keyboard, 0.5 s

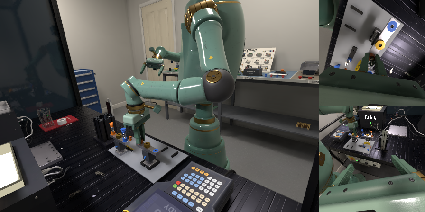R -70 154 1082, -33 53 -78, -94 -13 32, 110. L -105 344 596, 0 100 0, -48 0 -88, 17. Base. Camera 450, -3 33 94, 100 8 0

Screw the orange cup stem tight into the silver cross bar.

L> f1 e64 x17
